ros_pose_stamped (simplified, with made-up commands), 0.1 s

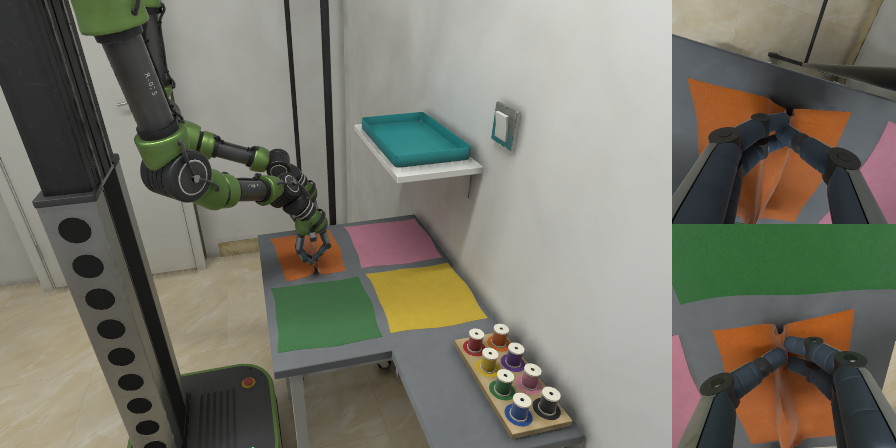R 404 31 50, 0 0 -100, -100 0 0, 0, tips 0 -6 142, 12 8 144, -12 9 145. L 412 234 46, 0 0 -100, 98 18 0, 0, tips 0 1 141, 12 -3 144, -12 -3 144. Base. Camera 263 -1042 777, 17 85 -50, 98 -21 -3
right_pose: {position: {x: 0.4042, y: 0.0307, z: 0.0504}, orientation: {x: 0.705, y: -0.709, z: 0.000, w: 0.000}}
right_gripper: {position: 0.0000}
right_thumb: {thumb_x: 0.0000, thumb_y: -0.0063, thumb_z: 0.1422}
right_index: {index_x: 0.0115, index_y: 0.0085, index_z: 0.1443}
right_middle: {middle_x: -0.0115, middle_y: 0.0091, middle_z: 0.1449}
left_pose: {position: {x: 0.4121, y: 0.2339, z: 0.0458}, orientation: {x: 0.641, y: 0.768, z: -0.002, w: 0.001}}
left_gripper: {position: 0.0000}
left_thumb: {thumb_x: 0.0000, thumb_y: 0.0005, thumb_z: 0.1415}
left_index: {index_x: 0.0115, index_y: -0.0033, index_z: 0.1444}
left_middle: {middle_x: -0.0115, middle_y: -0.0033, middle_z: 0.1445}
base: {forward: 0.0000, left: 0.0000, turn_left: 0.000}

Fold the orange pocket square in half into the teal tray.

right_pose: {position: {x: 0.4080, y: 0.0316, z: 0.0449}, orientation: {x: 0.706, y: -0.709, z: 0.000, w: 0.000}}
right_thumb: {thumb_x: 0.0000, thumb_y: 0.0074, thumb_z: 0.1353}
right_index: {index_x: 0.0115, index_y: -0.0018, index_z: 0.1399}
right_middle: {middle_x: -0.0115, middle_y: -0.0022, middle_z: 0.1401}
left_pose: {position: {x: 0.4205, y: 0.2337, z: 0.0322}, orientation: {x: 0.644, y: 0.765, z: -0.001, w: 0.002}}
left_thumb: {thumb_x: 0.0000, thumb_y: -0.0111, thumb_z: 0.1352}
left_index: {index_x: 0.0115, index_y: 0.0080, index_z: 0.1388}
left_middle: {middle_x: -0.0115, middle_y: 0.0080, middle_z: 0.1389}
base: {forward: 0.0000, left: -0.0001, turn_left: 0.000}
